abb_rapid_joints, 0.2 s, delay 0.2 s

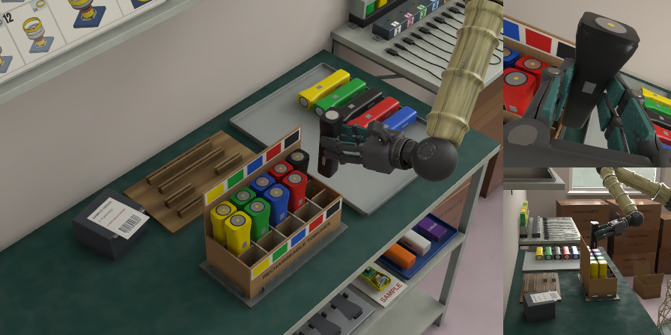R joints 124 39 45 131 -150 -90 123, 746 -229 1032, 86 -38 -33, -39 -92 4, 39. Torso joints 604. Base. Camera 600 983 2108, 19 -70 -69, -97 -26 -1
MoveAbsJ [123.8,39.3,44.7,130.6,-150.1,-90.0,122.6], vmax, fine, tool0;
g_MoveTo 39.2;
Set_torso [604.5];
Set_base [0.0,0.0,0.0];

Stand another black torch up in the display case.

MoveAbsJ [119.4,30.3,44.7,126.8,-151.0,-99.8,135.7], vmax, fine, tool0;
g_MoveTo 33.3;
Set_base [-0.1,0.0,0.0];
